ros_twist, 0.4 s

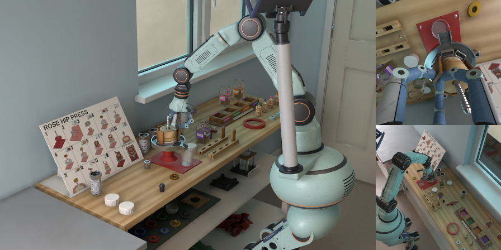R 445 177 147, 8 4 -100, 71 70 8, 6, tips 0 -14 133, 7 7 131, -6 7 131. Base. Camera -819 1816 1041, 55 -74 -39, -80 -60 1

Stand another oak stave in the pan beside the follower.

twist: {linear: {x: 0.000, y: 0.000, z: 0.000}, angular: {x: 0.00, y: 0.00, z: 0.00}}
gripper: {position: 0.029}
thumb: {thumb_x: 0.000, thumb_y: -0.028, thumb_z: -0.003}
index: {index_x: 0.031, index_y: 0.013, index_z: 0.003}
middle: {middle_x: -0.033, middle_y: 0.013, middle_z: 0.003}
cmd_vel: {linear: {x: 0.000, y: 0.000}, angular: {z: 0.000}}
